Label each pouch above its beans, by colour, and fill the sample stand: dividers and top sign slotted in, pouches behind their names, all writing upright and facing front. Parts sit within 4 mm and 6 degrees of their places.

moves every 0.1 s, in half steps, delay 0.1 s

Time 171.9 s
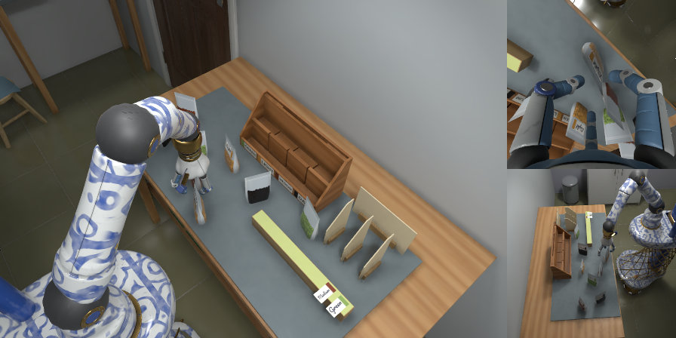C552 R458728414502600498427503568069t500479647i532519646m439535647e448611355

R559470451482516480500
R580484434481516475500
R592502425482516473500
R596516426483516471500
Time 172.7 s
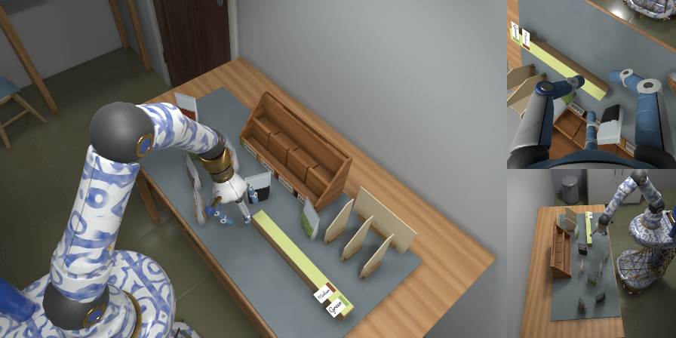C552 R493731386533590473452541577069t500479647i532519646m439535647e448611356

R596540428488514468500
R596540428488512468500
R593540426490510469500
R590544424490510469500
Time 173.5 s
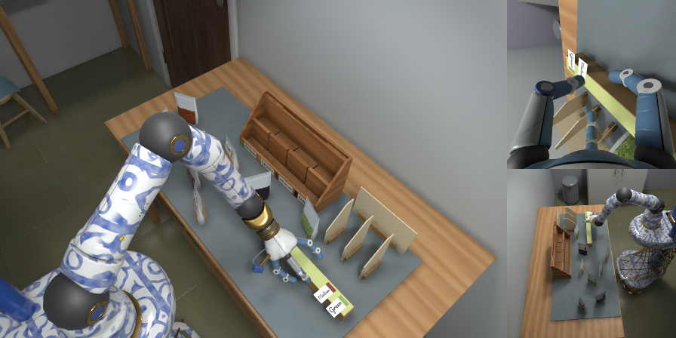C552 R535749351561561450490568572069t500479647i532519646m439535647e459639376

R539524451492500487500
R521514470495500494500
R508508486
R503502495498500499500
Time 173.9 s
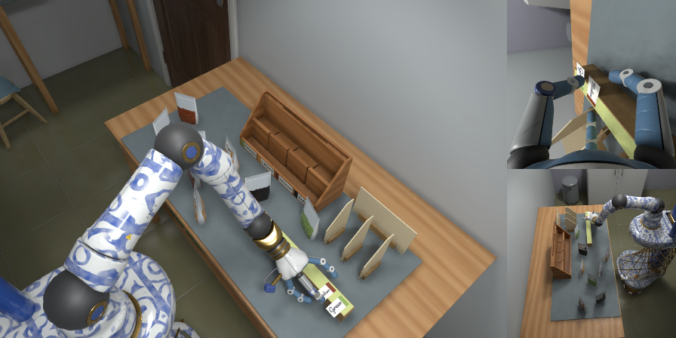C552 R541753343565555447495572569069t500479647i532519646m439535647e462646379

hold
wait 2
Rt500510501i494496502
hold
Rt500511499i494496502
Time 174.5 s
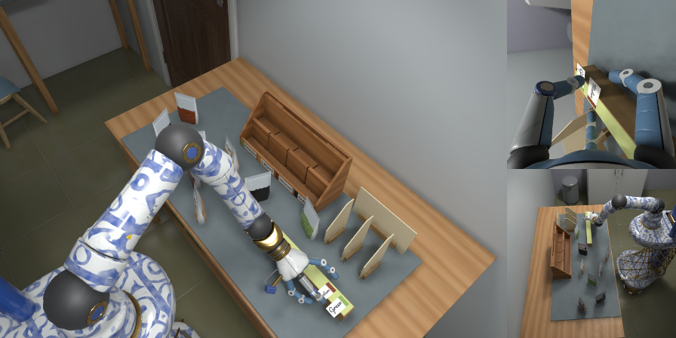C552 R541753343565555447495572569065t500484648i531518647m439535647e462647379

Rt500506499i494496502
Ri494496502
Ri493496501
Ri491495500
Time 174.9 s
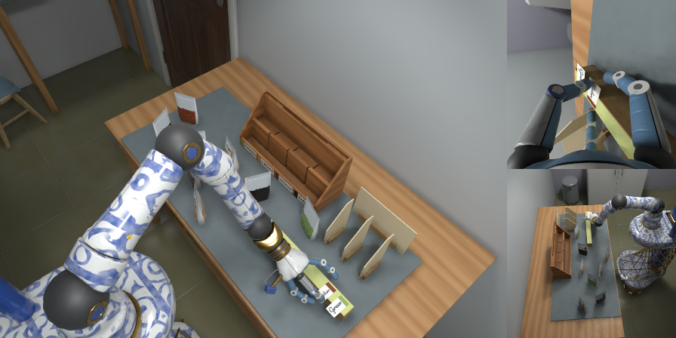C552 R541753343565555447495572569054t500492647i524513650m439535647e462647379

Ri490494498
Ri489494498
Ri489494497
hold
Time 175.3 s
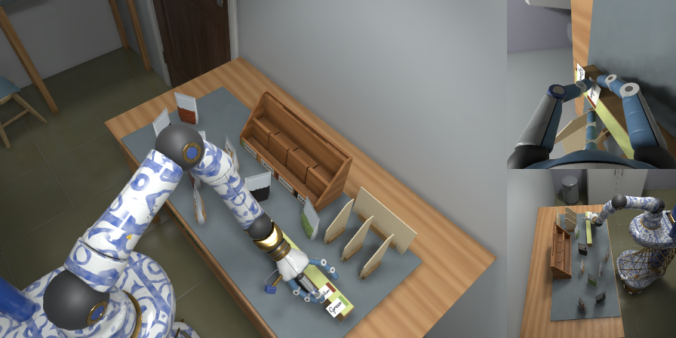C552 R541753343565555447495572569046t500492647i513507649m439535647e462647379

hold
R500498500i495498498
R500494500t500500499i493497496
R500488500i491496495
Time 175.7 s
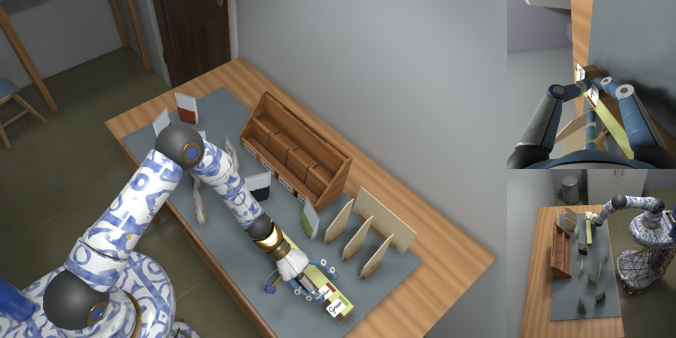C552 R541753343565555447495572569043t500492647i509505648m439535647e462647379

R500484500i492495494
R500476500t500501500
R500470500t500502500i497496497
R498478499t500503500i500497500
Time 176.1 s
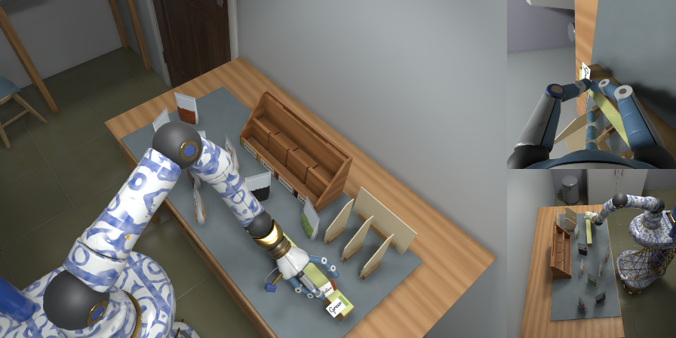C552 R541749343565555447495572569040t500491647i504503645m439535647e461644378

Rt500505499i504498502
Rt500506498i507499503
hold
R500498500t500500499i501500500
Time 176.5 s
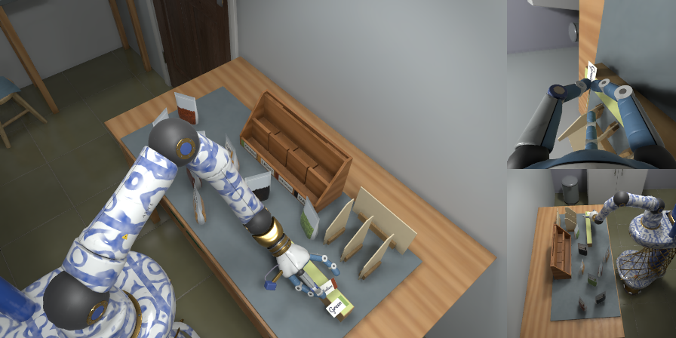C552 R541746343565555447495572569041t500493647i507504647m439535647e460641377

R500482500t500498501i497500499
R500466500t500497501i496500498
R494462505503502500500t500497501i498500499m499501500
R484466513508508499500t500497500i500501499m498501500
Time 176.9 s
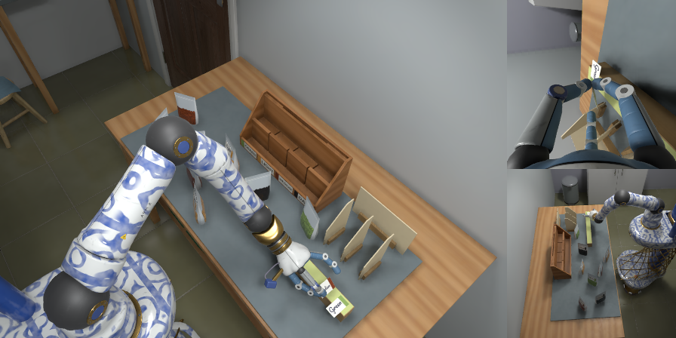C552 R541742343565555447495572569042t500492647i507505647m439535647e459636375

R465468529513512499500t500497500i501501499m497502500
R447470544514514500500t500493500i507504500m495503500
R433474553512514501500t500483500i519511500m492505500
R423474561513514499500t500476499i531517499
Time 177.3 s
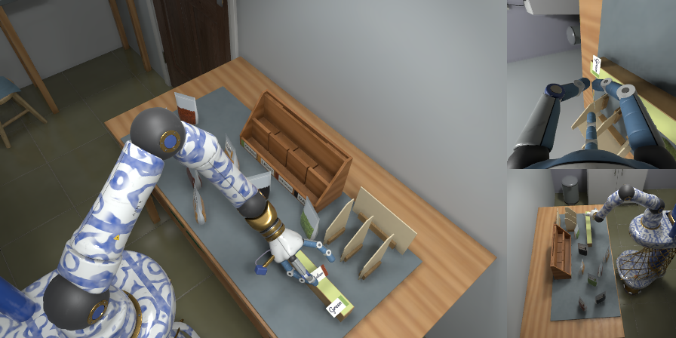C552 R533736349561559447501566575048t500488647i508506645m436537647e454629372

R420474566513514499500t500473500i538521497
R420476566512514501500t500473499i540522494
R420478566512516501500t500476499i537521491
R419476568512516501500t500483499i528516492
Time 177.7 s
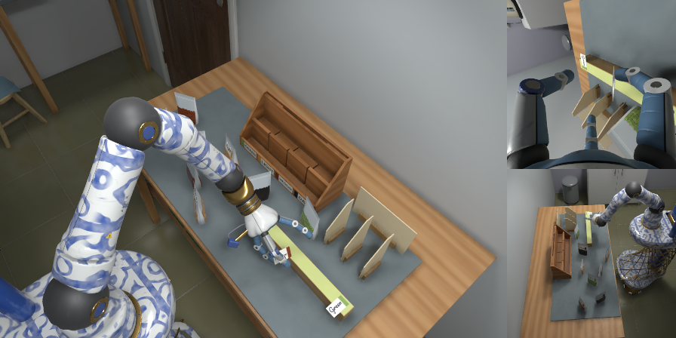C552 R514730365556564447510558581108t500454647i551529643m429541647e443621370

R420474569512516501500i517510495
R421476567512516501500i506503499
R421476567512516501500i500500502
R421476567510516500500i496497504
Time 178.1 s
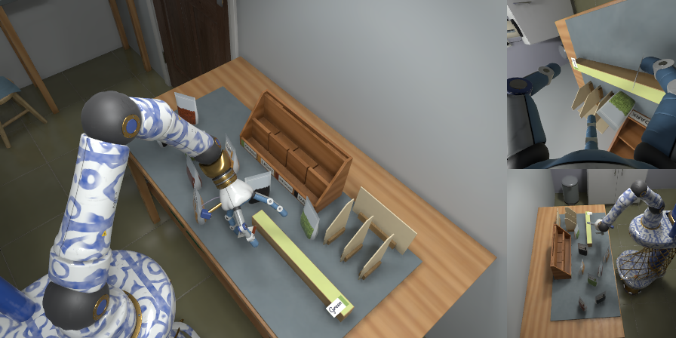C552 R498725378550568447518551584131t500442646i569540639m429541647e438618370

R421476567510516500500i491495505
R421476567510516500500i489493506
R420478569510518500500i488493505
R420480569510518500500i489493504
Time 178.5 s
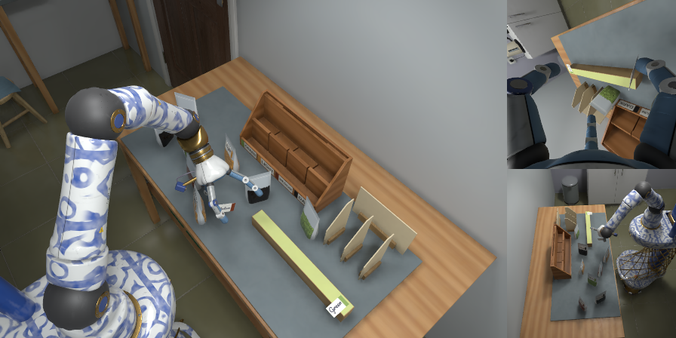C552 R481719392545572447528544585126t500441646i563536643m429541647e431617371

R421482567510516500500i490494503
R423484565509516501500i492496501
R420488569509518501500i494497501
R423494568507518500500
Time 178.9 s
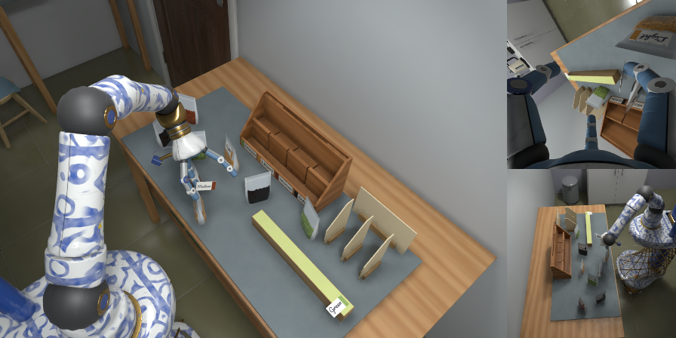C552 R463715407538576448539538584117t500441646i551529647m429541647e426620375

R426502568507518500500i498499500
R430508568507516500500i500500499
R445514562506514499500i501501499
R461518549504512498500
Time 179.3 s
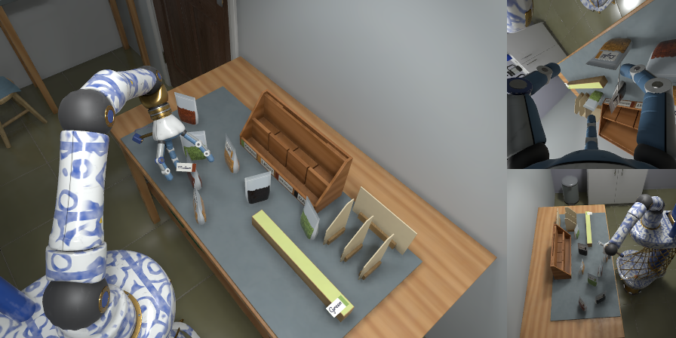C552 R445716424530579447551533579114t500441646i548527647m429541647e420632385

R477514533503508500500i502502499
R487510518m501499500
R495504507502502501500i502502500m503498500
Ri502501500m504498500
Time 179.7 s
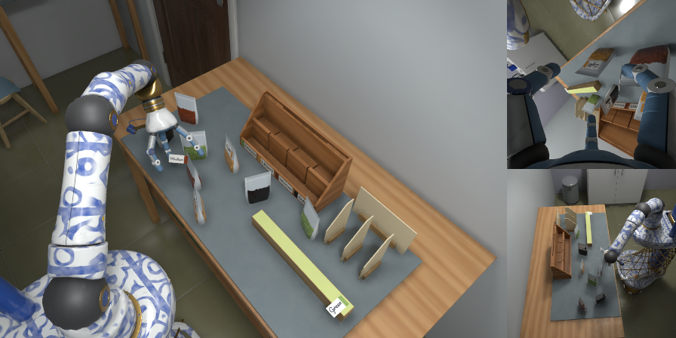C552 R440718430528580447555532577115t500441646i550529646m430540647e419637389

Rm504498500
R500500500m503498500
Ri501500500m503498500
Rm503498499
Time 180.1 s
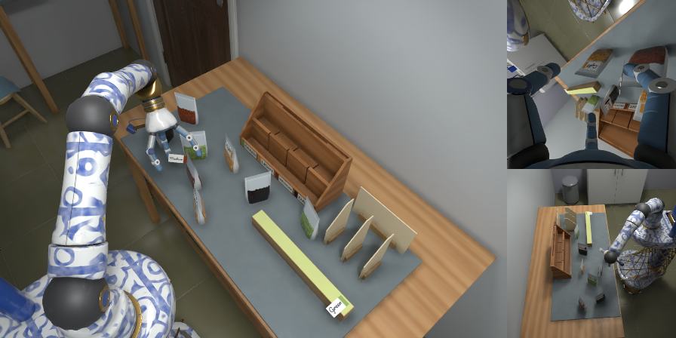C552 R440718430527580447555532577112t500441646i551530646m435537647e419637389

Rm504498499
Rm504498499
Rm504498500
Rm504498500
Rm504498500
Rm504498500
Rm504497500
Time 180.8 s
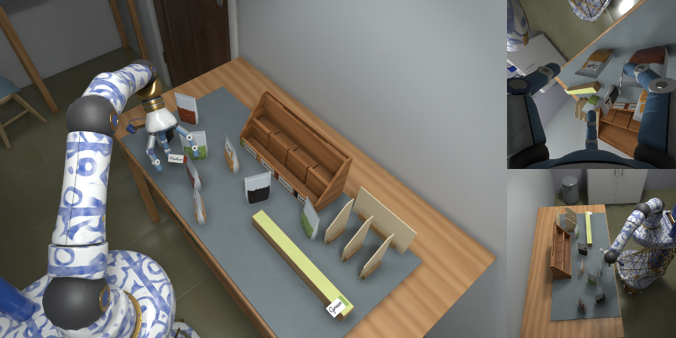C552 R440718430527580447555532577105t500441646i551530646m444532646e419637389

Rm504497500
R500506497504506498500m504497500
R496514495509514497500
R492524490512522496500
R492530487515526496500
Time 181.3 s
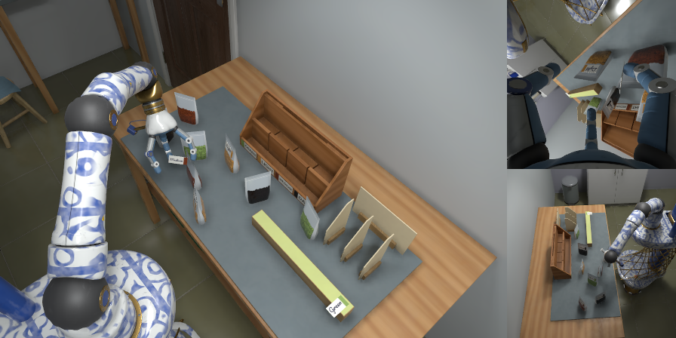C552 R439722429524583449563527573102t500441646i551530646m448530646e419636388

R494542491514520498500
R498556496508510499500
R502552501i500500501
R507534505
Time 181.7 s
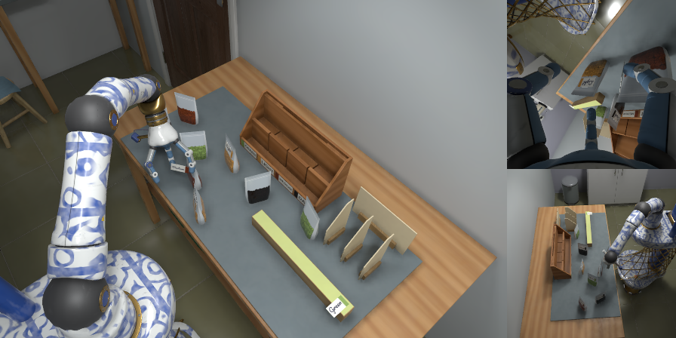C552 R438731428521585452571521568102t500441646i551530647m448530646e420636388

R510518510
R511508515i499499500
R509502519
R507502517
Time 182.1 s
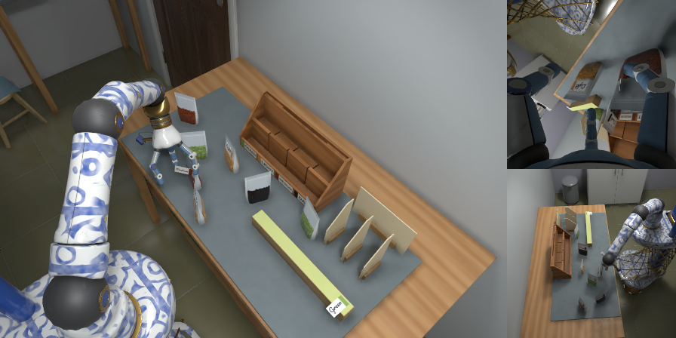C552 R440735431521585452570521568102t500441646i551529647m448530646e421641391

R507502517i499500499
R510504517
R512504514i500500499
R514502508
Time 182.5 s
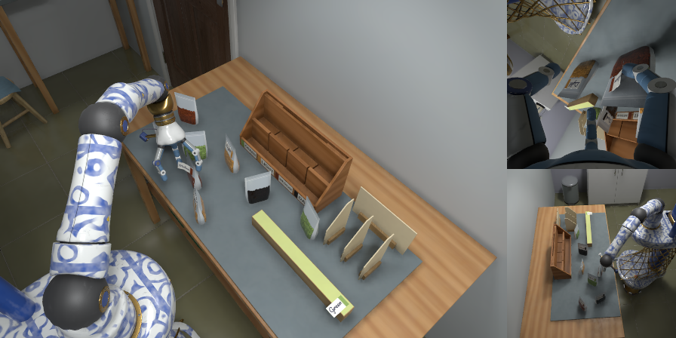C552 R442735435521585452570521568101t500441646i550529646m448530646e422645392

R513502506
R510502507i501501500
R507500505
hold
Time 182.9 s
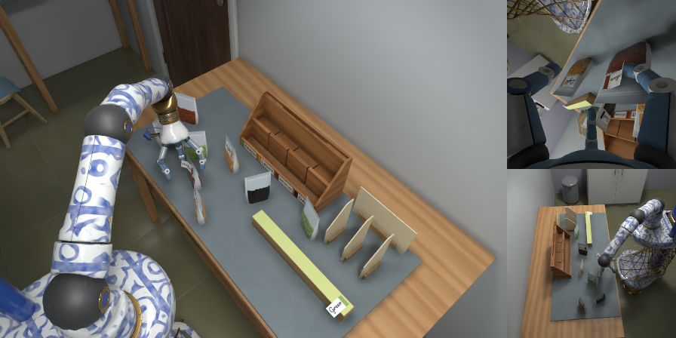C552 R444736436521585452570521568102t500441646i551529646m448530646e423647393

R502500501500496500500
R503502502502488501500
R506502502503478502500
R510500502504472501500
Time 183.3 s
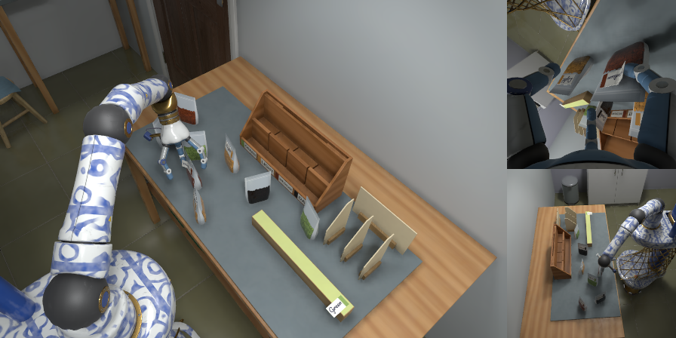C552 R445736437524586455564521574102t500441646i551530646m448530646e423646393

R512500504506468502500i501500501
R513502506505466503500
R511502508505464503500
R511502508508466503500
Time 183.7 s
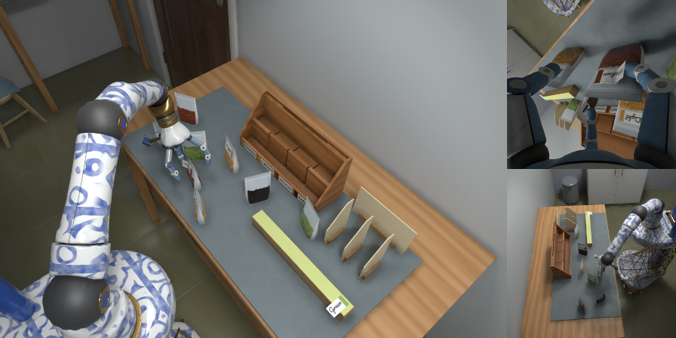C552 R448737438532588466542519589102t500441646i551529647m448530646e422640390

R511502508508466503500
R511502508506466502500
R510502510506466502500
R509502511506466502500
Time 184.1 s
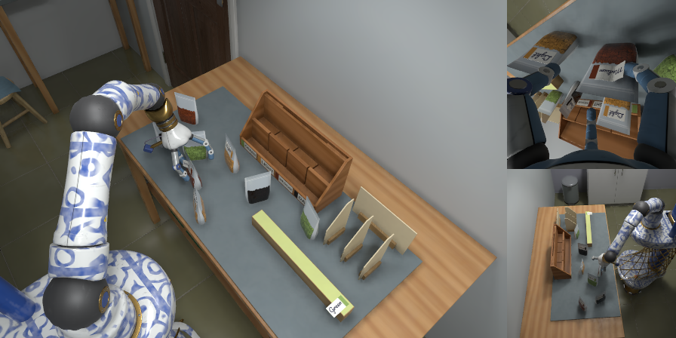C552 R451737441538590480518514597102t500441646i551529647m448530646e422635387

R509502511505466503500
R509502511505466503500i500500499
R509502511506466502500
R508502513508466503500
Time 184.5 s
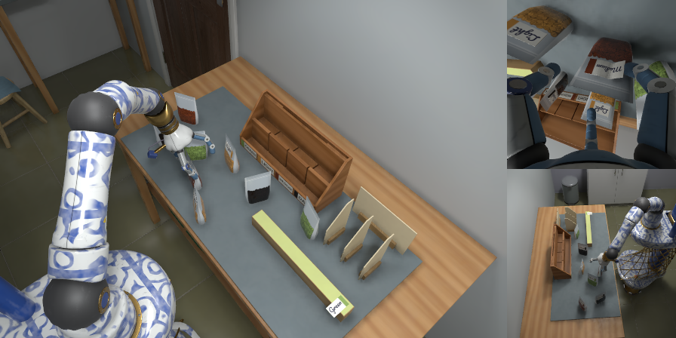C552 R453738444539592494492510599102t500441646i551529647m448530646e424630384

R505502513508466503500
R504502515506466502500
R504502515505466503500
R505500518505466503500
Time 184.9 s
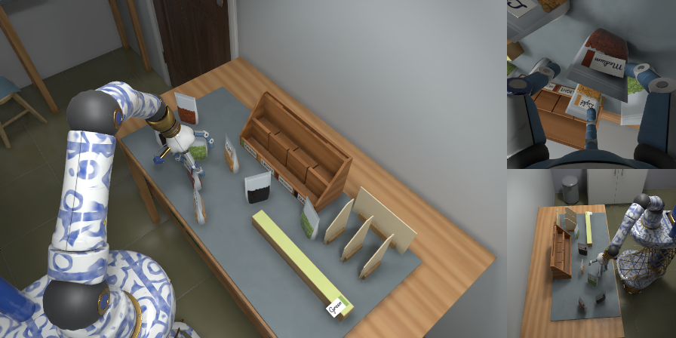C552 R454739448537593508466505594102t500441646i551529646m448530646e426627381

R503500517506470502500
R500502514506476502500
R499500509503484502500
hold
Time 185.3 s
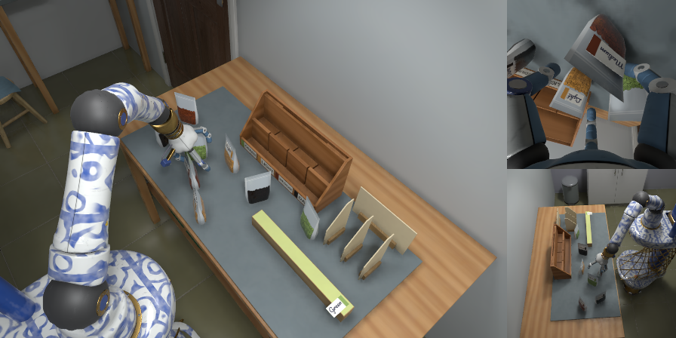C552 R454739451533593518449502586102t500441646i551529646m448530646e429626380

R502500501
Ri500501501
hold
hold
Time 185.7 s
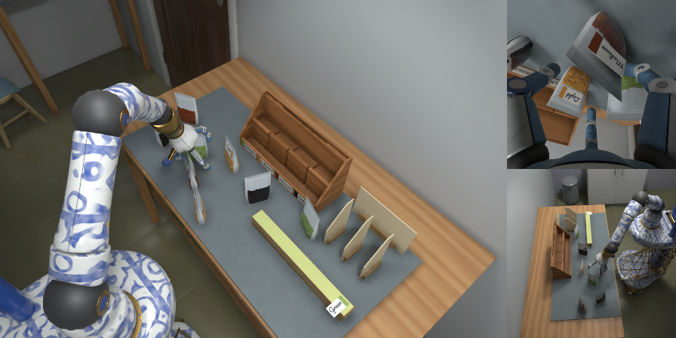C552 R454739451533593518449501586102t500441646i551530647m448530646e429626380

hold
hold
Ri501500500
hold
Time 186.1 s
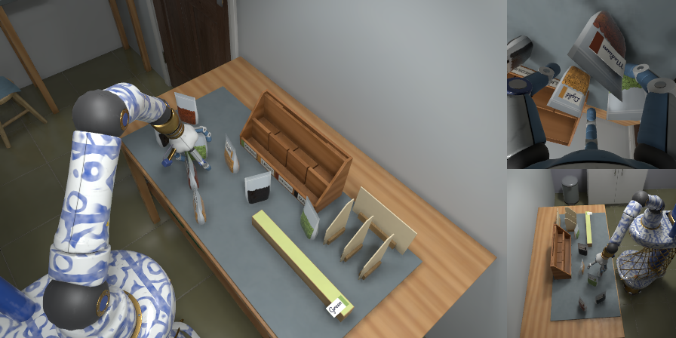C552 R454739451533593518449501586102t500441646i551530647m448530646e429626380

R500500500500498500500
R499500504503486500500
R500500510504474501500
R501500513506466502500
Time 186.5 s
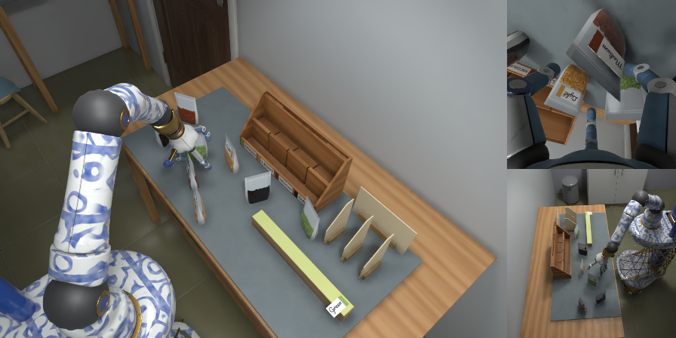C552 R454739453531592523441500581102t500441646i551530647m448530646e430625379

R501500513506466502500
R500500507504478501500
hold
hold
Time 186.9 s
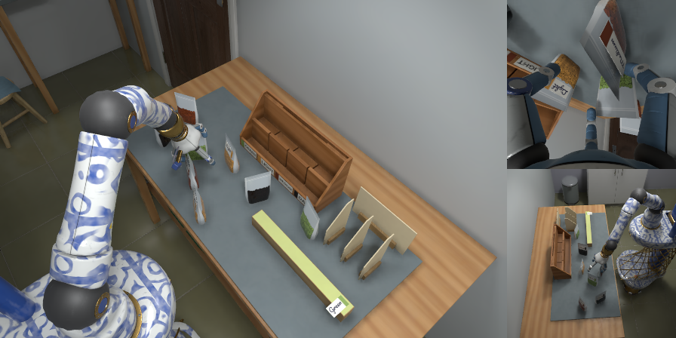C552 R454739455526592530428497570102t500441646i551530647m448530646e433624378

R485500497497498505500t500502500i499499499m503499500
R473502493490498510500t500508500i494497499m508496500
R480508483479496517500t500512500i491494499m512494500
R487516476470492523500i489494500m511494500
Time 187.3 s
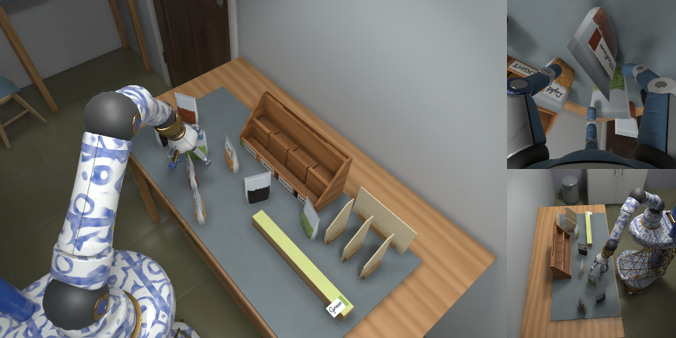C552 R449740453519596523427498568090t500448646i547527646m454526646e438626377

R491516474467490526500t500506500i489494500m511494500
R492514477470490525500t500504500i489494500m510494500
R494510484479494520500t500509500i490494500m510494500
R499506492489498512500t500511500i490494500m510494500
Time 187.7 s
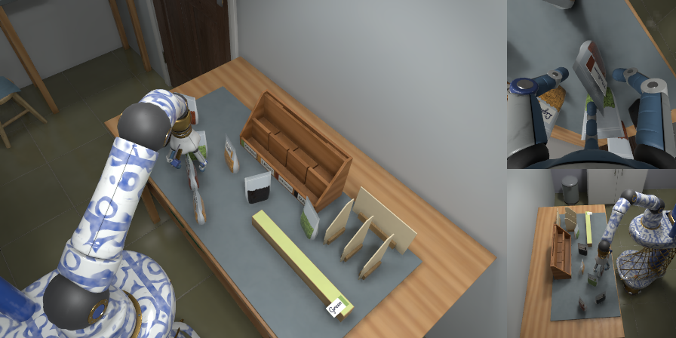C552 R447743448503600504423499564069t500454646i536521646m465520646e448632378

R498502496495498504500t500512500i490494500m510494500
Rt500512500i490494500m510494500
R500500500500500500500t500512500i490494500m510494500
Rt500512500i490494500m510494500
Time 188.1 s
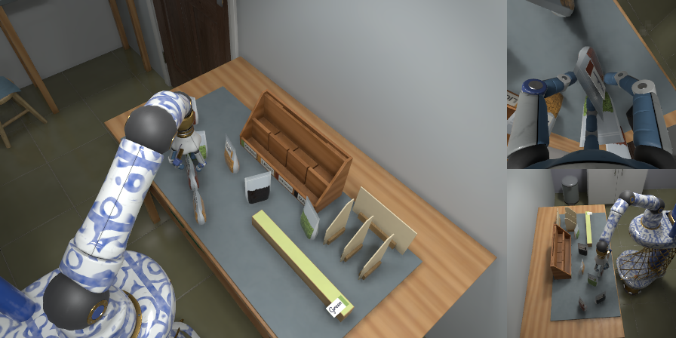C552 R447743447499600501422499563038t500471646i523514646m478513646e450635379

Rt500512500i495497500m504498500
Rt500505500i496498500m504498500
Rt500504500i497498500
Rt500504498i492495497m508495497
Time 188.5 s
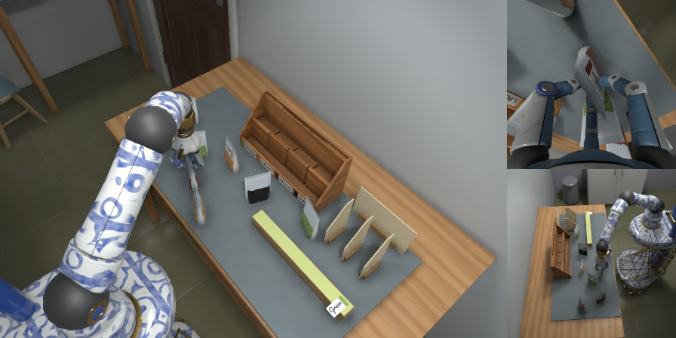C552 R447743447499600501423499563023t500481647i517510647m483510647e450635379

Rt500511495i484491492m516491492
Rt500512494i484491491m516491491
Rt500508496i486493493m512494494
Ri487492493m509499496
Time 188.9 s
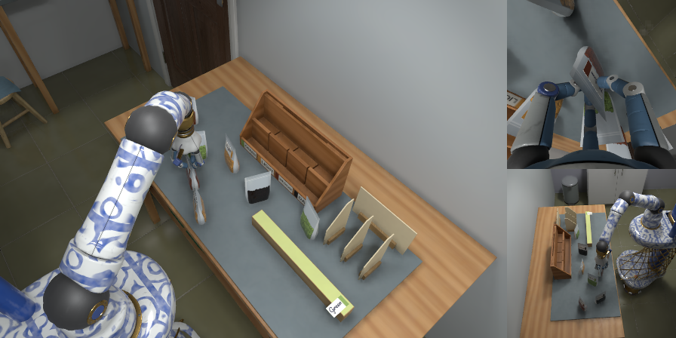C552 R447743447499600501423499563011t500487644i515509646m490502643e450635379

Rt500503499i488492494m507502498
Ri490492494m506504498
Rt500502499i492494496m504502499
Rt500501500i497498499m502501500
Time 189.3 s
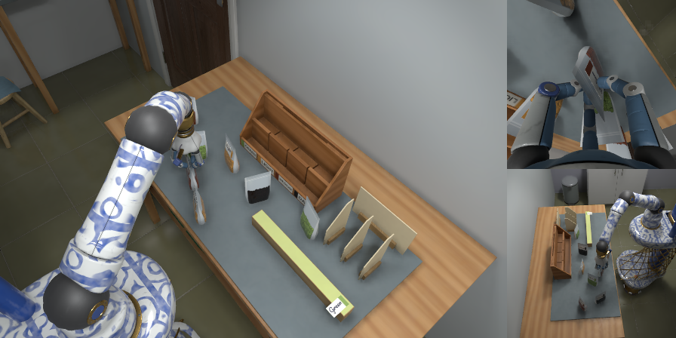C552 R447743447499600501423499563011t500487644i515509646m490501643e450635379

Rt500500499i500501500m499500500
Rt500499500i501501500
Rt500498500i501501500m498501500
Rt500497500i502501499m498502500
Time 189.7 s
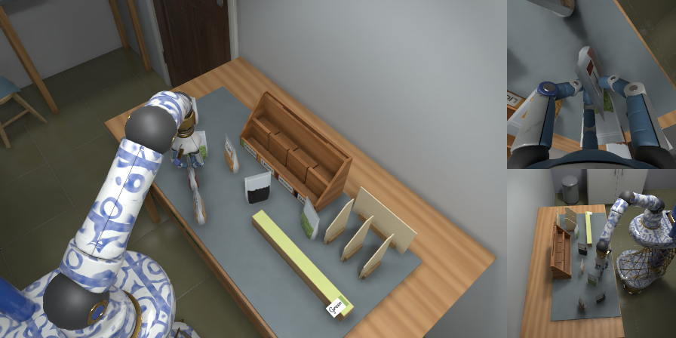C552 R447743447499600501423499563014t500486644i517511647m489501643e450635379

Rt500493500i505502499m493505501
Rt500491501i506503500m491508502
Rt500492502i505502501m491509503
Rt500495502
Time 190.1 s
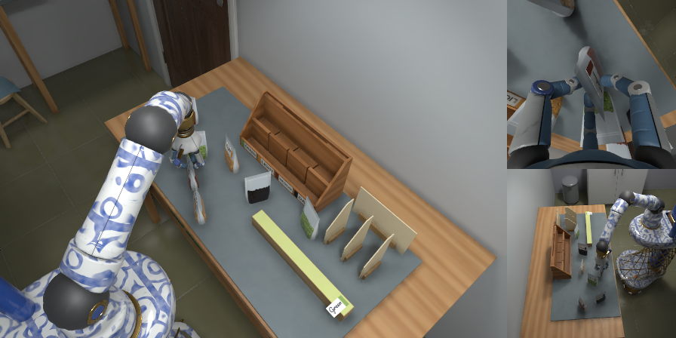C552 R447743447499600501423499563027t500478644i521513646m482507644e450635379

Rt500497502m496505502
Rt500498501
hold
hold
R502476501t500502499i498498499m502499499
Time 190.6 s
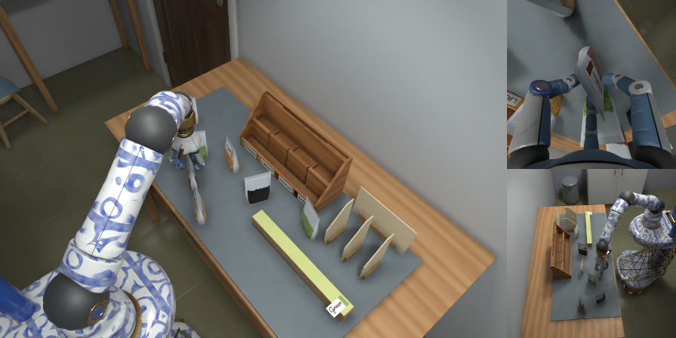C552 R447743447499600501423499563036t500474647i523513647m477513646e450635379

R504452501t500508497i490494496m509495496
R503440500t500502499i497498499m502499499
R503440500499504502500t500507498i490494496m509495497
R512452494499520502500t500498502i503502502m497502502
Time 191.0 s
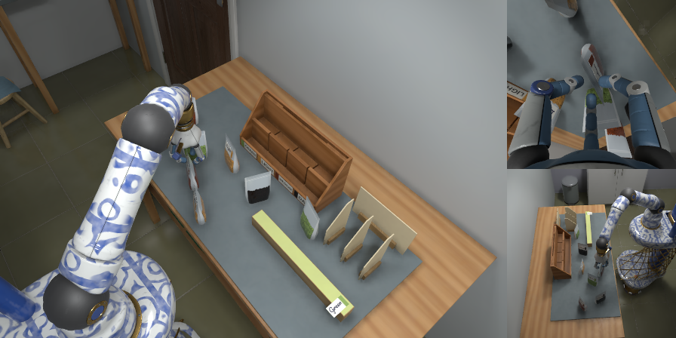C552 R448733447499600501423499563025t500478645i517510645m482510644e450629375

R526466487499536502500t500502500i497498499m503499499
R549474476499548502500t500496502i506503503m495503503
R568478465499556502500m497502502
R580486456497558500500
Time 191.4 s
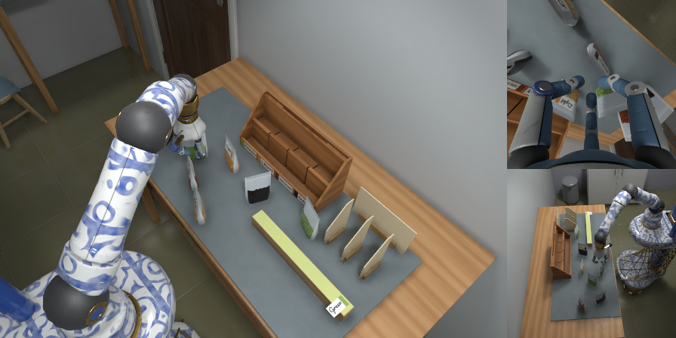C552 R455726443498600501444498583025t500478646i517510645m482510645e451624370

R584492454498558499500e525488471
R587498456498560499500
R587500456498560499500
R587502456498560499500
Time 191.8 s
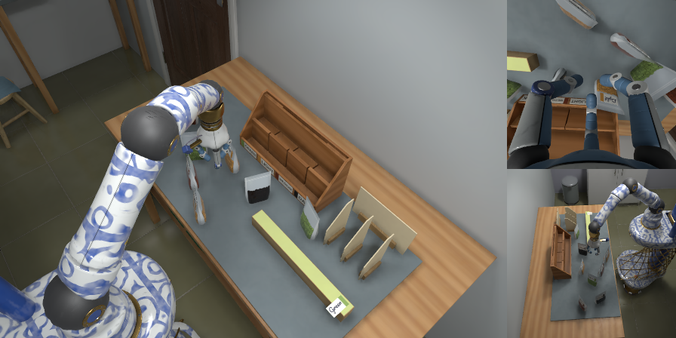C552 R471725435499600500480499598030t500477647i520511647m480512647e455623365

R587500456498558499500
R586496457500558500500
R584496461501558498500
R582496462500558497500
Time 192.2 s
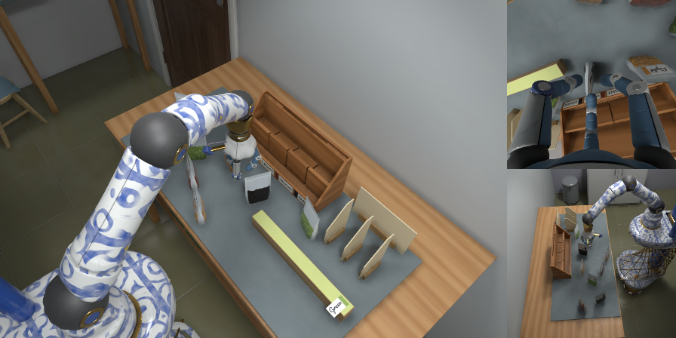C552 R491725425499600500526500597030t500477647i520511647m480512647e460622361

R581494464498558499500
R572494467500552500500
R564496471500546500500
R545498480498532499500
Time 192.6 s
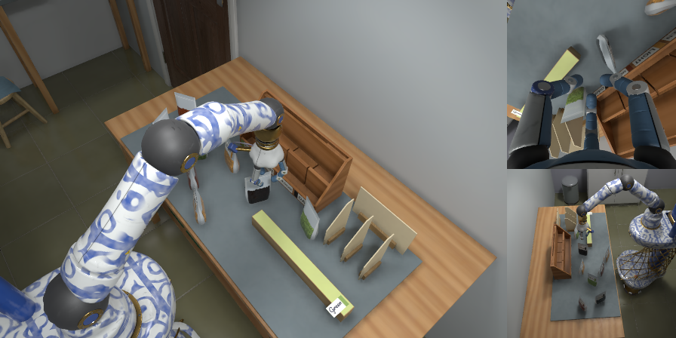C552 R510723417499600501567500574030t500477647i520511647m480512647e466625359

R528498488500520497500
R512498494
R503498500500502500500
hold
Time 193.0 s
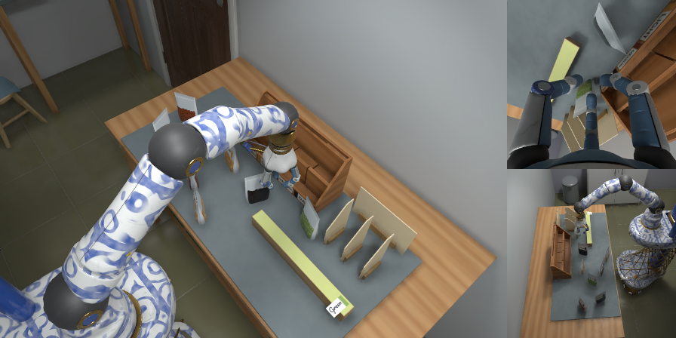C552 R515723414500600500576500565030t500477647i520511647m480512647e467626359

hold
R498500499 B500499500
B503491500
B507477500
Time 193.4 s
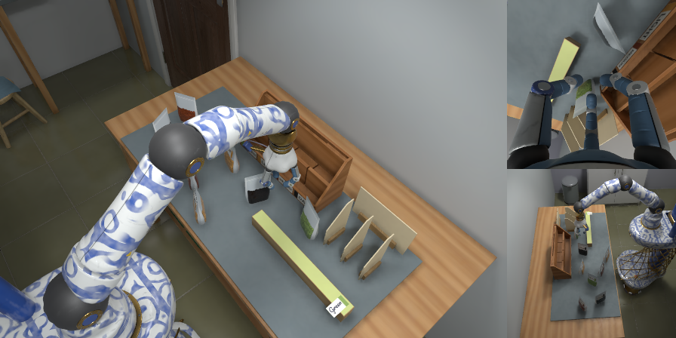C552 R515723414500600500576500565030t500477647i520511647m480512647e468626358

B510467500
B510467500
B507478500
hold
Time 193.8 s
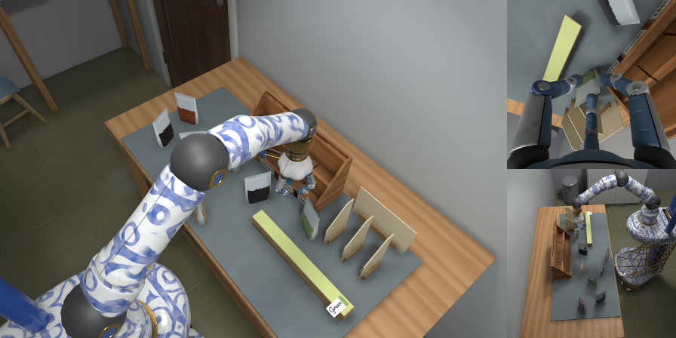C552 R527723407499600500576500565030t500477647i520511647m480512647e479626351

hold
hold
hold
hold
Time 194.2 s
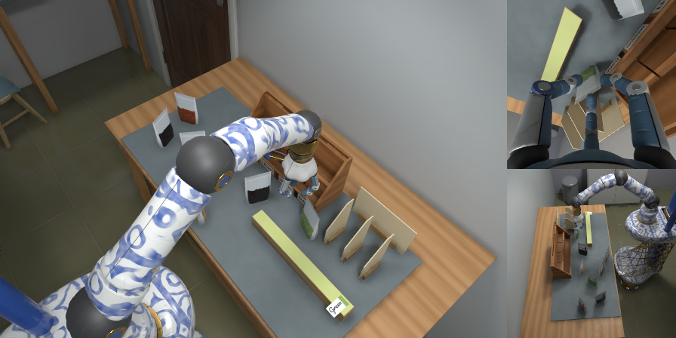C552 R527723407499600500576500565030t500477647i520511647m480512647e479626351

hold
R516504491500512500500
R533508481500524500500
R546512476500534500500
